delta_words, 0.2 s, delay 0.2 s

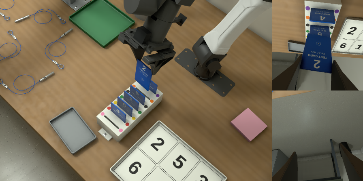R -531 746 596, -31 89 -33, 75 1 -66, 75. L 73 698 480, -32 87 -38, 67 -7 -74, 53. Camera 874, 5 86 50, 100 -6 0

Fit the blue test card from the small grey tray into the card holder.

R right 0 L right 7 down 27 away 4 tipaway 3 ccw 5 tipright 4 close 5
